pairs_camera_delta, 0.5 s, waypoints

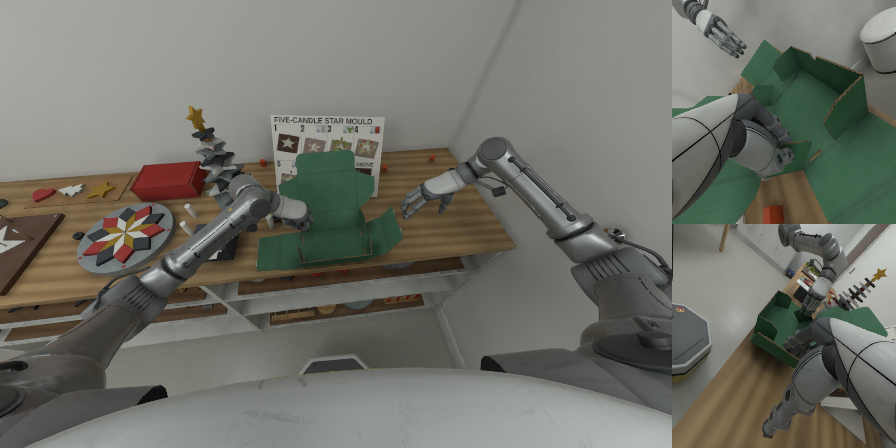R 280 -35 709, -8 60 80, -99 4 -13, 104, tips 9 -10 133, 25 113 135, 7 112 136, -12 113 131. L -121 9 765, 1 40 91, -100 4 -1, 0, tips 18 -46 132, 24 -60 135, 6 -58 134, -12 -56 131. Base. Head -4 53. Camera 692, 0 -59 -81

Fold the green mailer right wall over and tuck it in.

R: position x=+0 y=+0 z=+0 thumb thumb_x=+1 thumb_y=+1 thumb_z=+0 index index_x=+0 index_y=+0 index_z=+0 middle middle_x=+0 middle_y=+0 middle_z=+0 ring ring_x=+0 ring_y=+1 ring_z=+0 | L: position x=+4 y=+20 z=-3 rotation rx=+15.7 ry=-2.3 rz=+0.5 thumb thumb_x=+1 thumb_y=-27 thumb_z=-14 index index_x=-4 index_y=+21 index_z=-10 middle middle_x=+0 middle_y=+7 middle_z=-4 ring ring_x=+0 ring_y=+3 ring_z=-2 | base forward=+0 left=+0 turn_left=+0.0 | head pan=+0.1 tilt=-0.1
